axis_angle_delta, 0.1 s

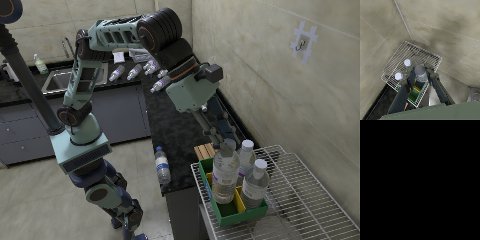R 280 -647 582, 22 -53 -82, -93 -37 -1, 30. Base. Camera 17 -870 941, 40 65 -65, 82 -57 -6

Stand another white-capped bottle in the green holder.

position: -0.2 -1.0 0.0; rotation: -0.95 -0.30 -0.05 0.6; gripper: 2.5
base: 0.0 0.0 0.0
